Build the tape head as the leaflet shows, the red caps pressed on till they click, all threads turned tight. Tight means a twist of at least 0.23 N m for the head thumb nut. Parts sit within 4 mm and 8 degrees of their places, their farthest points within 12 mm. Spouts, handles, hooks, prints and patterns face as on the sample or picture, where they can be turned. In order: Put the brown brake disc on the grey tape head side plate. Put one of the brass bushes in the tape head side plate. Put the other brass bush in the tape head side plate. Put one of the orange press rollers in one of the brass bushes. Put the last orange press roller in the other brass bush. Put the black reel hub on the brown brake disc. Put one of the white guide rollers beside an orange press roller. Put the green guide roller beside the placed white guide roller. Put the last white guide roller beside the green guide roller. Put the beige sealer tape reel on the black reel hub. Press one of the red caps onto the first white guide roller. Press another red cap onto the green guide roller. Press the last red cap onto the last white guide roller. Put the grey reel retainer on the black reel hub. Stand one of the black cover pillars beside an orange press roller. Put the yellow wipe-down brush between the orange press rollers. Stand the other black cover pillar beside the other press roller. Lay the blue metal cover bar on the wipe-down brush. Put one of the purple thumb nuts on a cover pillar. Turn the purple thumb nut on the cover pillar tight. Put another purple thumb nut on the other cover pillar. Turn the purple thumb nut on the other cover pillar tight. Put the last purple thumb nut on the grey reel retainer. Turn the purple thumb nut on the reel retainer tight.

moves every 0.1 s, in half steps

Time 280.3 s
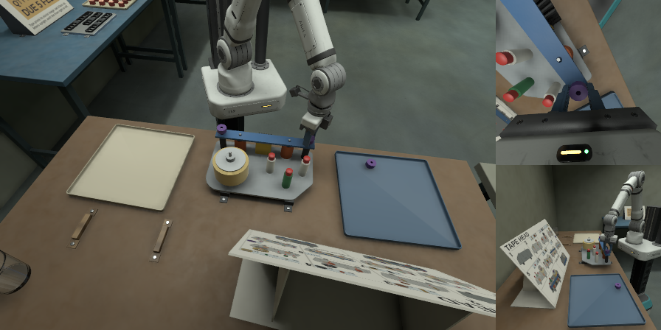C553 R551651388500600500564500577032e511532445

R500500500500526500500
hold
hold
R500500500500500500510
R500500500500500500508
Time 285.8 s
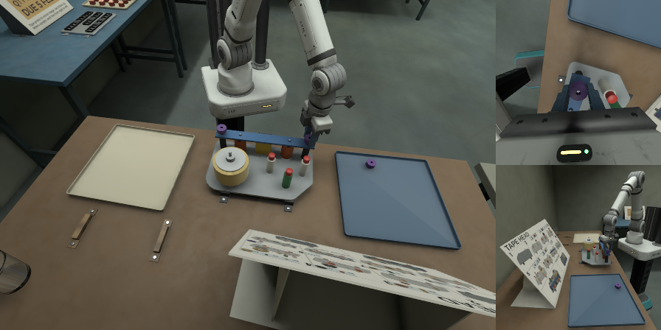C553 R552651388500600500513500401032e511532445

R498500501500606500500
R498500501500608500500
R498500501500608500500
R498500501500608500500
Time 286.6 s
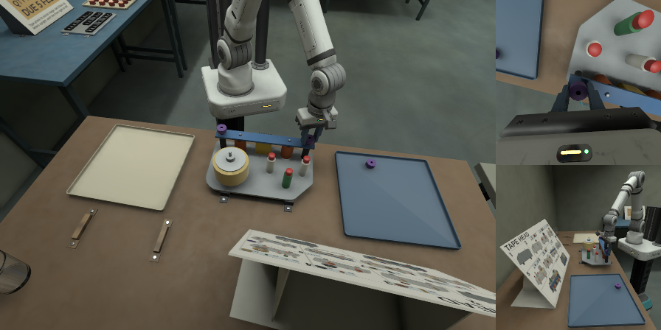C553 R551651387500600500401500485032e511532445

R498500501500608500500
R500500502500606500500
R500500502500606500500
R500500502500608500500
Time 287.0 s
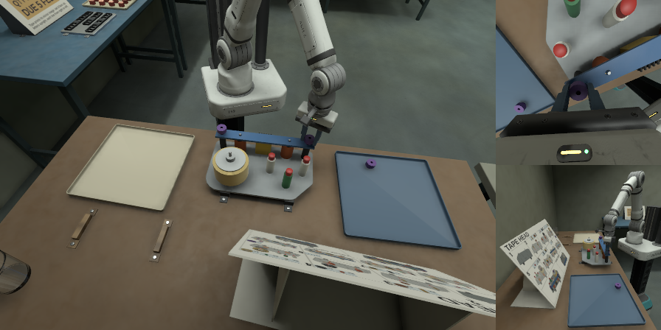C553 R551651388500600499420500559032e511532445

R500500502500608500500
R500500502500606500500
R500500502500606500500
R500500502500582500500
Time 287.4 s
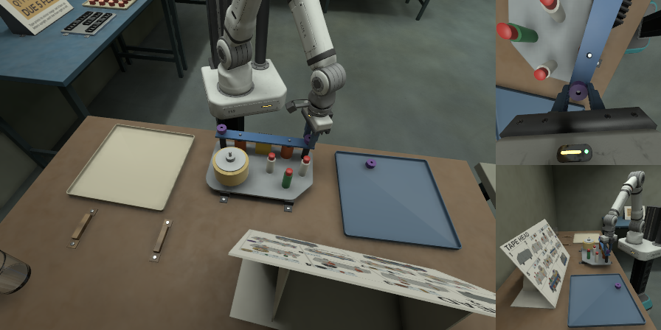C553 R551651388500600499483500599032e511532445

R500500502500542500500
hold
hold
R500500502500536500500
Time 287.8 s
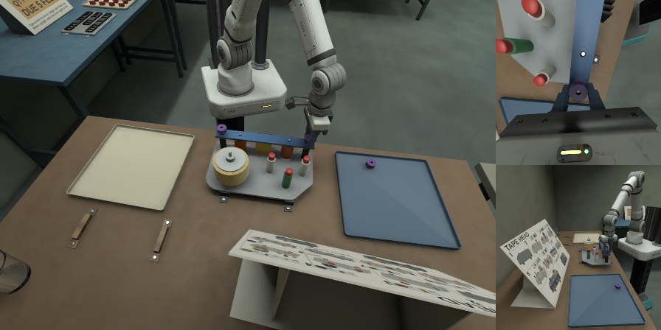C553 R551651388500600499495501600032e511532445

R500500502500568500500
R500500502500584498500
R500500500500580498500
R500500500500556500500
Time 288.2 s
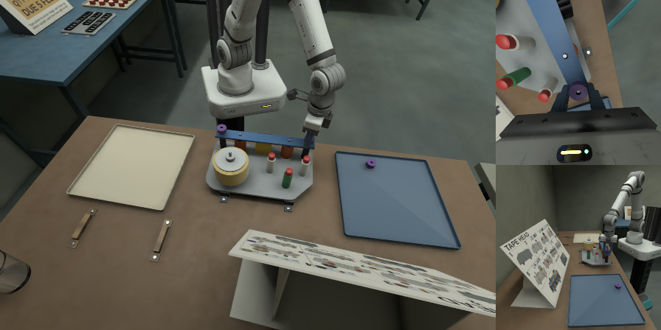C553 R551651388500600500545500589034e511532445

hold
R500500500500510500504
hold
hold
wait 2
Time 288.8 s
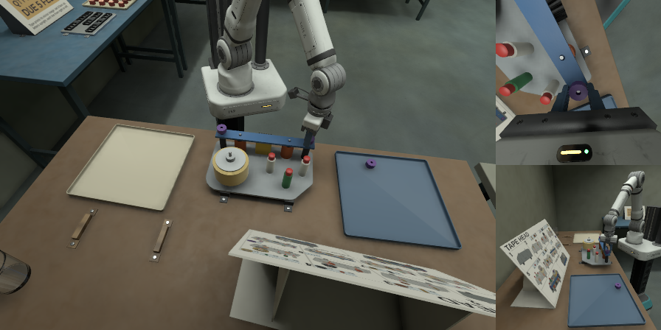C553 R551651388500600500549500587032e511532445

R500500500500504500510
R500500500500504500509
hold
hold
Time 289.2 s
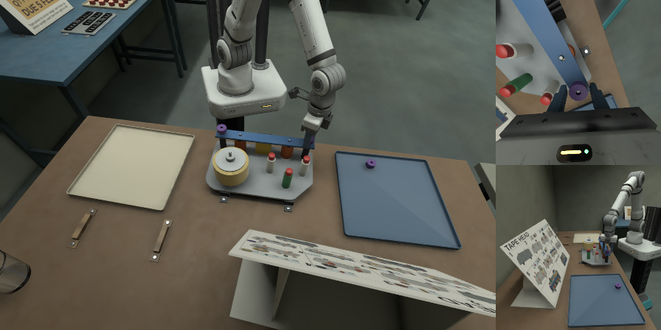C553 R551651388500600500551500586041e511532445

hold
hold
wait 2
R500484502
R500466500500496500500
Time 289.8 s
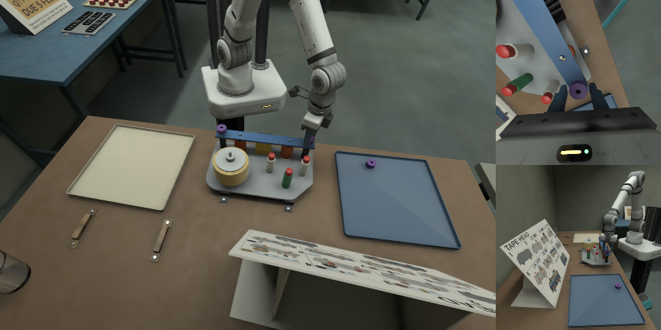C553 R551649388500600500551500586041e511532446

R506452499500482500500
R515450499500466500500
R525464498500446500500
R531482497500428500500
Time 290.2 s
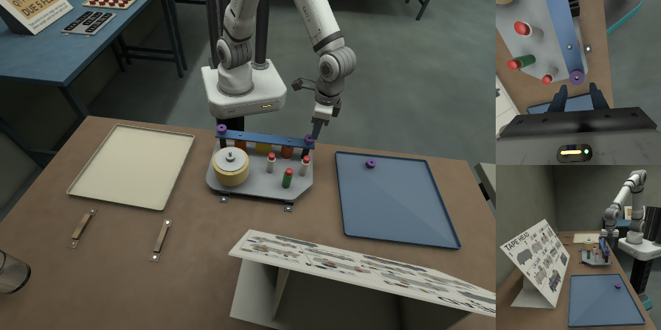C553 R555640387500600499523501597041e509530449

R535496498502422500500
R535502498502420500508
R533506498500420498500
R533508498500420498500
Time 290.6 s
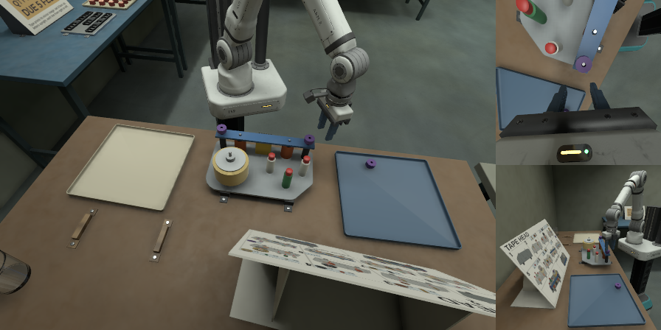C553 R562641387500600500465500594048e513532447

R533508498500422498500
R535510498500422500500
R533512498500420500500
R533512498500420500500
